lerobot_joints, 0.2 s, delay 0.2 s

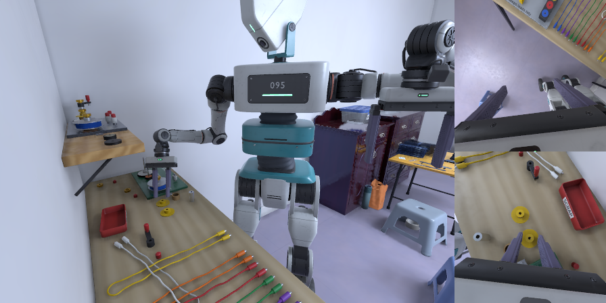R joints -39 11 55 123 57 -87 130, 204 -471 42, 39 11 -91, 27 -96 0, 41. L joints 99 72 -79 123 -76 105 -127, 349 311 318, 0 0 -100, 0 -100 0, 128. Torso joints 388. Base. Camera 935 51 515, -91 -27 -32, -28 96 -3
{"right_j1.pos": -39.3, "right_j2.pos": 11.4, "right_j3.pos": 54.5, "right_j4.pos": 122.6, "right_j5.pos": 56.6, "right_j6.pos": -86.5, "right_j7.pos": 130.2, "right_grip.pos": 32, "left_j1.pos": 99.2, "left_j2.pos": 72.3, "left_j3.pos": -78.7, "left_j4.pos": 123.4, "left_j5.pos": -76.3, "left_j6.pos": 105.0, "left_j7.pos": -126.8, "left_grip.pos": 100, "t1.pos": 388.4, "forward.pos": 0.0, "left.pos": 0.0, "turn_left.pos": 0.0}

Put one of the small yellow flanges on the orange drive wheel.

{"right_j1.pos": -38.1, "right_j2.pos": 10.9, "right_j3.pos": 52.3, "right_j4.pos": 120.7, "right_j5.pos": 54.6, "right_j6.pos": -84.7, "right_j7.pos": 129.5, "right_grip.pos": 32, "left_j1.pos": 99.2, "left_j2.pos": 72.3, "left_j3.pos": -78.7, "left_j4.pos": 123.4, "left_j5.pos": -76.3, "left_j6.pos": 105.0, "left_j7.pos": -126.8, "left_grip.pos": 100, "t1.pos": 388.4, "forward.pos": 0.0, "left.pos": 0.0, "turn_left.pos": 0.0}
